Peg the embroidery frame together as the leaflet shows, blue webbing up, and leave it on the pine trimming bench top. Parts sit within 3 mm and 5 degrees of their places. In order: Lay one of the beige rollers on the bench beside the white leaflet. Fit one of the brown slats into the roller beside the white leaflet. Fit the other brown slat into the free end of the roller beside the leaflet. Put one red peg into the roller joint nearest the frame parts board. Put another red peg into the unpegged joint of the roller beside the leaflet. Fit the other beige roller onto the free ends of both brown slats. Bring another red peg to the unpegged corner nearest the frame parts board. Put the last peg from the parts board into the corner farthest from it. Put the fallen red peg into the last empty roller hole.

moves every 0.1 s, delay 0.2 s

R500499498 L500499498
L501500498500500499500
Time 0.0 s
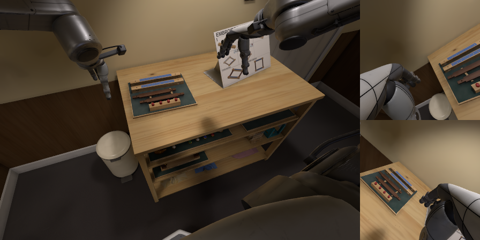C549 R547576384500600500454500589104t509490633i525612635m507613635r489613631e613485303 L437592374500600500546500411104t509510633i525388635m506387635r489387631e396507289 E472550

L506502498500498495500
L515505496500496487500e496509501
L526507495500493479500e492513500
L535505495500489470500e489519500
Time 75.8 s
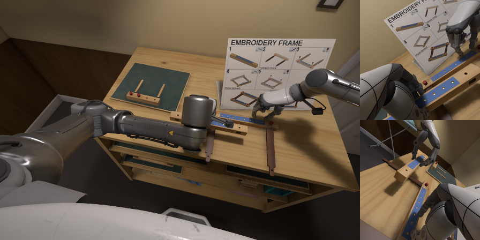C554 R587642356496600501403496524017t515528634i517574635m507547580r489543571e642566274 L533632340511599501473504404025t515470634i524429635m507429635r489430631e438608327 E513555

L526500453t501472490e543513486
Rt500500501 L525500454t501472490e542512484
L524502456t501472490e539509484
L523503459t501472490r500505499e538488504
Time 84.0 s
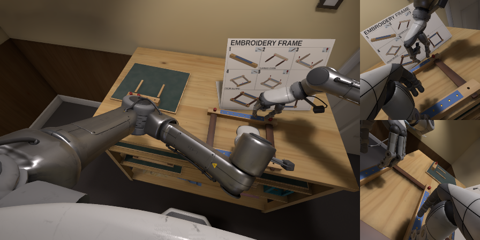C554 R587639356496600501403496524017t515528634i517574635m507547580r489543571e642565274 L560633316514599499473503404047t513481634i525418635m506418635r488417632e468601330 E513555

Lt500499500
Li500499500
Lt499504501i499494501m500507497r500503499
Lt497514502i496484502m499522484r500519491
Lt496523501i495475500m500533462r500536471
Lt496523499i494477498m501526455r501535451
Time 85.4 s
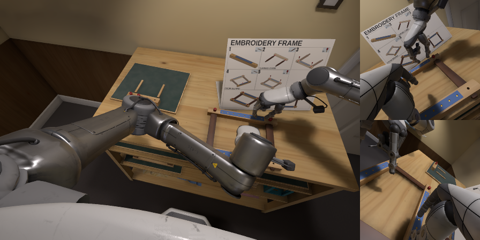C554 R587639356496600501403496524017t515528634i517574635m507547580r489543571e642564274 L559633316513599499473503404072t509509633i517389635m506453581r489456572e468601330 E513555

R512484494 L473499518501504501500t502489500i500511500
R523484491e508488489 L464499524501506501500t502489500i500510500e455487516
R534488486e510488484 L459499527501506501500t502490500i500511500e446483517
R542491484e511491481 L456499529501506501500t502490500i500511500e443482512
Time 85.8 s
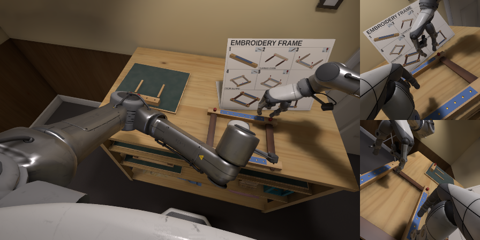C554 R591633355496600501403496524017t515528634i517574635m507547580r489543571e644562272 L551633322512599499468503405051t511496634i517403635m506453581r489456572e459600333 E513555

R544492483e509493481 L456500530501507501500t502490500i500511500e441481508
R542492484e508493484 L456500530501507501500t502490500i500511500e441478504
R536493486 L455499529501506502500t501491500i499511500e442476500
R528494489 L455499530501506502500t501493500i499505500e444475496
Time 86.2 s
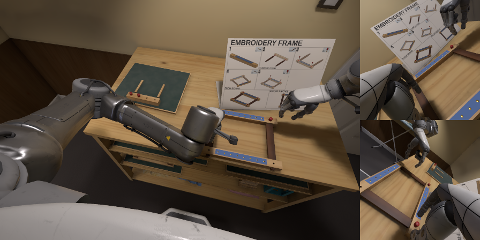C554 R612629347496600502403496524017t515528634i517574635m507547580r489543571e650555261 L530633337511599500458504410030t513482634i517419636m506453581r489456572e428590339 E513555

R519496492 L455500530500506501500t501493500i500504500e446474492
R510497495 L455500530500506501500t500497499i501508498m500500499r500500499e448473489
L455499530501507501500t500502500i500502500m500499500e453470487
L455499529501507501500t500500501e457471485
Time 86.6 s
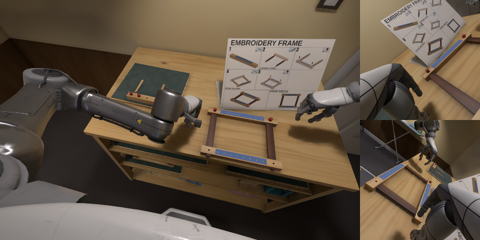C554 R621628344496600501403496524017t515528634i517574635m507547580r489543571e652554257 L511634351508600499449504414018t515474634i517426635m506453580r489456572e404578336 E513555

L456499529501506501500t500495500i500503500e462471485
R499499499 L456500530501506501500t501483497i502515496m500500497r500500497e467470485
L456500530501506501500t500498500i499499500m500501500r500500501e472471485
L456499530501506501500i499494501r500500501
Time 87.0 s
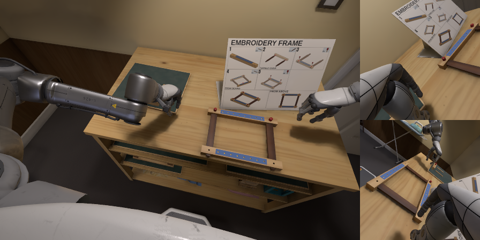C554 R622627343496600501403496524017t515528634i517574635m507547580r489543571e652553257 L492633364506600500440504420011t515469634i517432634m507452580r489456570e387565329 E513555

L456499530501507501500m500500502
L456499529501507501500
L456499529501506501500
L457500528501506501500
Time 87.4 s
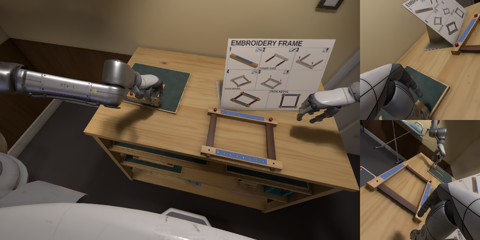C554 R622628343496600501403496524017t515528634i517574635m507547580r489543571e652554257 L472634378505600501432504427016t515472634i516427635m507453580r489456571e377553323 E513555

L461501526501506501500e499476501
L470503520501504501500e502481504
L484508510501502501500
L495509503
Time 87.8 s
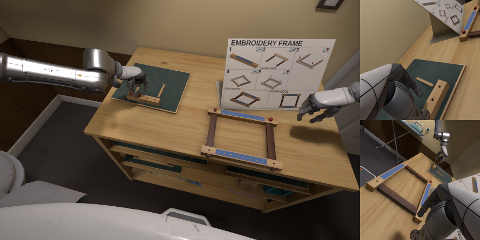C554 R622627343496600501403496524017t515528634i517574635m507547580r489543571e652553257 L456635389504600502426504433016t515472634i516427635m507453580r489456571e376543322 E513555

L499505499
hold
hold
hold
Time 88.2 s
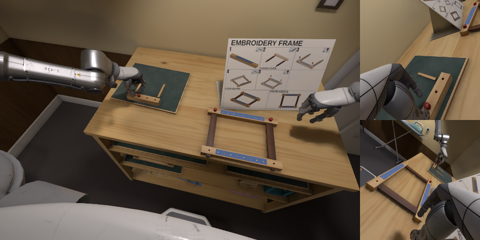C554 R622628343496600501403496524017t515528634i517574635m507547580r489543571e652553257 L454637390503600502426504433016t515472634i516427635m507453580r489456571e376544322 E513555

hold
L500500499
L501500499
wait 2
L500503498t501497500i500501500
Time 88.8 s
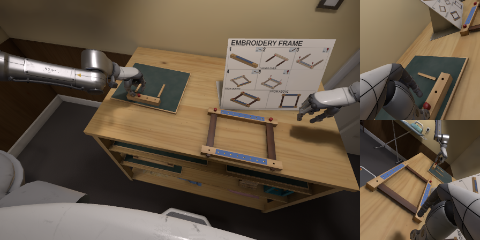C554 R622628343496600501403496524017t515528634i517574635m507547580r489543571e652553257 L455637390503600502426504433016t515472634i516427635m507453580r489456571e376545322 E513555

L500506498t501494500i500504500
L499507498t501494500i500505500
L499507499t501495500i500505500
L500504499t501495500i500505500
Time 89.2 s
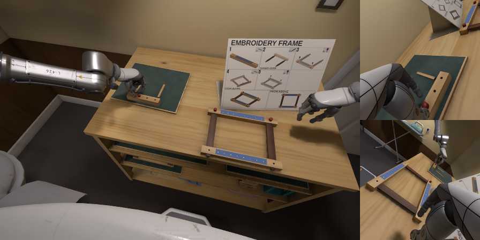C554 R622628343496600501403496524017t515528634i517574635m507547580r489543571e652553257 L455640390503600502426504433010t516467634i517430635m507453580r489456571e376547322 E513555

Lt501496500i500505500
Lt501496500i501505500
Lt501496500i501505500
Lt500496499i500504499m500500499
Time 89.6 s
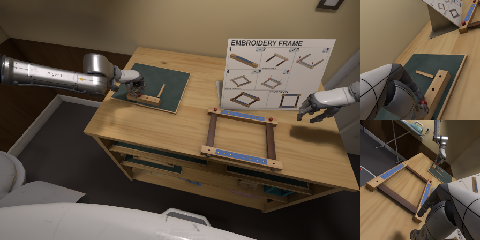C554 R622628343496600501403496524017t515528634i517574635m507547580r489543571e652553257 L455641390503600502426504433003t516463635i517435636m507453580r489456571e376548322 E513555

Lt501492497i501508497m500500497r500500498
Lt501487495i502512495m500500496r500500497
L500498499t501487496r500500497
L500495499t501486496i502512496m500500497r500500497
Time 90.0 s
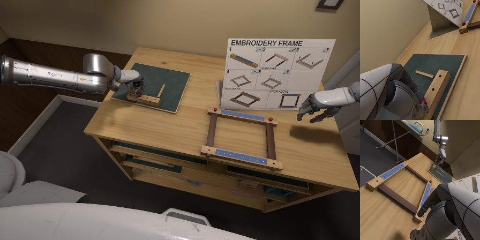C554 R622628343496600501403496524017t515528634i517574635m507547580r489543571e652553257 L455641390503600502426504433001t517462634i517436635m507453578r489456570e376548322 E513555

L500490499t501487496m500500497r500500497
L500484499t501486496i501513496m500500497r500500497
L501479497t501487495i502514495m500500497r500499497
L507479492t501486495m500500497r500499497
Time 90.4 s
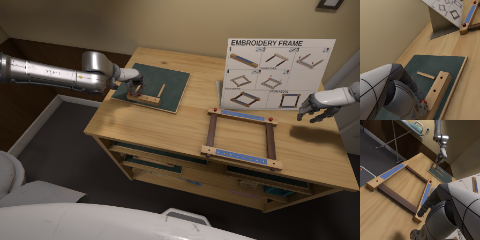C554 R622628343496600501403496524017t515528634i517574635m507547580r489543571e652553257 L455637390503600502426504433000t517461634i517436635m507453574r489456566e376545322 E513555

L516481485t501486495m500500497r500499497
L526489476t501486495m500500497r500499497
L534497469t502486495m500500497
L538500466t502486495m500499497r500499498
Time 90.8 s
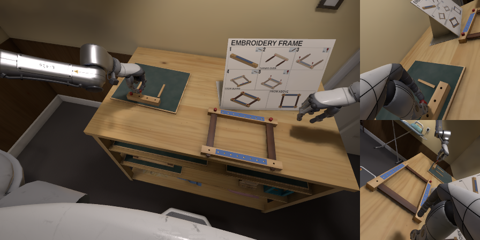C554 R622628343496600501403496524017t515528634i517574635m507547580r489543571e652553257 L461630384503600502426504433000t517461634i517437635m507452571r489455562e375543321 E513555

L539500465t502486495r500499499e510518510
L539500464500500500500t502486495
L539499465t502486495
L538499465t502486495
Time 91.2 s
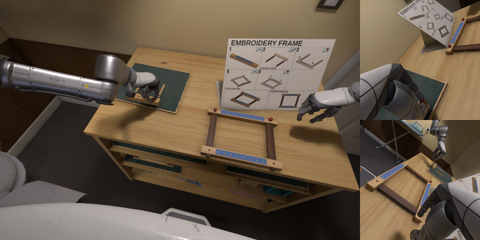C554 R622628343496600501403496524017t515528634i517574635m507547580r489543571e652554257 L476630371503600503426504433001t517461634i517437635m507451568r489454560e377549323 E513555

L538500465
L538500465e527523518
L538499465e532522519
L538499466e536523519
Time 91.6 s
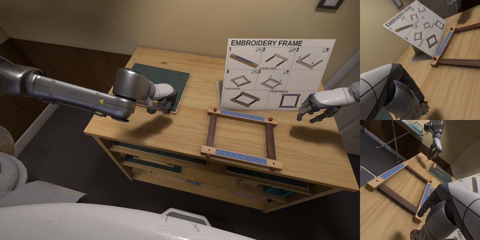C554 R622628343496600501403496524017t515528634i517574635m507547580r489543571e652553257 L495630354503600503426504433001t517461634i517437635m507451568r489454560e388562331 E513555

L538500465
L538500465
L537499465
L537499466e549521513
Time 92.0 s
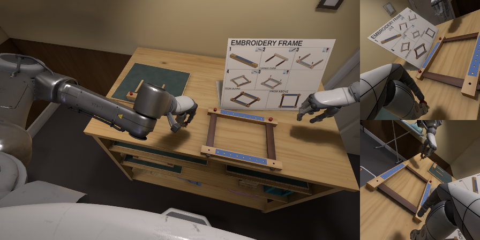C554 R622628343496600501403496524017t515528634i517574635m507547580r489543571e652553257 L512630339503600503426504433001t517461634i517437635m507451568r489454560e405574338 E513555

L536501467e551520510
L529508473e542521503
L520515480e528520498
L510516489
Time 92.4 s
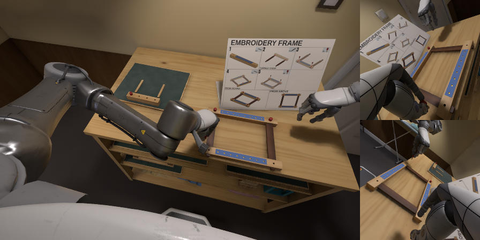C554 R621628343496600501403496524017t515528634i517574635m507547580r489543571e651553257 L527631325502600503426504433001t517461634i517437635m507451568r489454560e425583342 E513555

L502513496
L499508499
L499502499
hold
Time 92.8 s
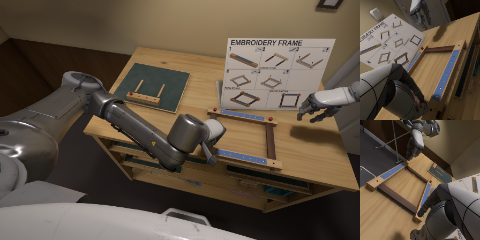C554 R621627344496600501403496524017t515528634i517574635m507547580r489543571e652553257 L530637322502600503426504433001t517461634i517437635m507451568r489454560e429588340 E513555

hold
hold
hold
L497499500
hold
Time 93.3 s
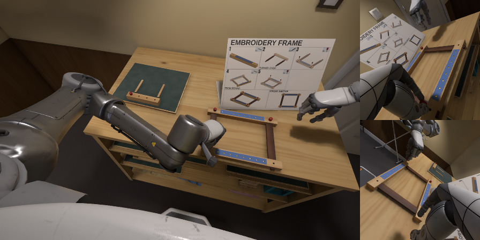C554 R621627344496600501403496524017t515528634i517574635m507547580r489543571e652553257 L530637322503600502426504433001t517461634i517437635m507451568r489454560e428588340 E513555

hold
hold
L499501499
L499503498501500499500
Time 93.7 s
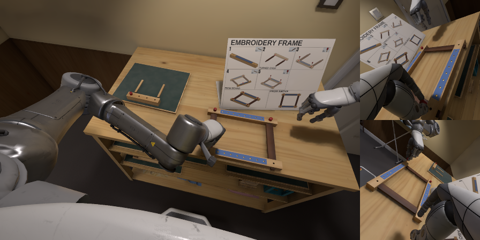C554 R621627344496600501403496524017t515528634i517574635m507547580r489543571e652553257 L530637322503600502426504433001t517461634i517437635m507451568r489454560e428588340 E513555

L498504498
L498503499
L499504499
L499506499
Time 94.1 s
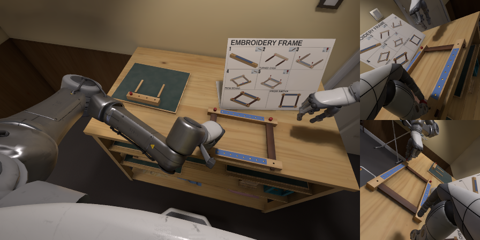C554 R621627344496600501403496524017t515528634i517574635m507547580r489543571e652553257 L530639322503600503426505433001t517461634i517437635m507451568r489454560e427590339 E513555

L499508499
L499510499
L499508499
L499505500
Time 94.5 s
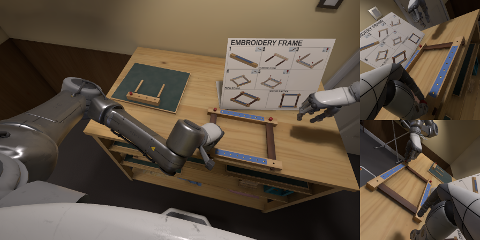C554 R621627344496600501403496524017t515528634i517574635m507547580r489543571e652553257 L530642322503600503426505433001t517461634i517437635m507451568r489454560e427592338 E513555

hold
L499500499
hold
hold
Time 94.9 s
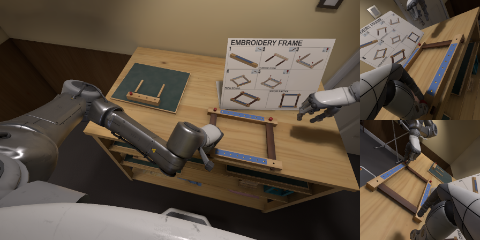C554 R621627344496600501403496524017t515528634i517574635m507547580r489543571e652553257 L530644322503600503426505433001t517461634i517437635m507451568r489454560e427593337 E513555

Lt502490497i501510497
L499498499t500496499i500503499
Lt500501500i500499500
L499498499
L499493499t500501500e501493504
